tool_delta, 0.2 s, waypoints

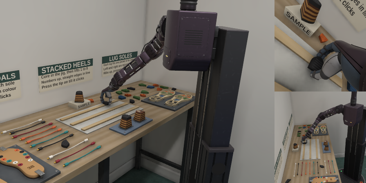R -167 578 1575, 0 100 0, -80 0 60, 42, tips 13 10 105, 20 63 106, 5 65 105, -8 34 56, -18 33 50. Base. Camera 601, 2 30 95, 100 -5 0

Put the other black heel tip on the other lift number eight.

R500500500500500500483t501513499i499497499m500494499r500500497l500500498 B500500500
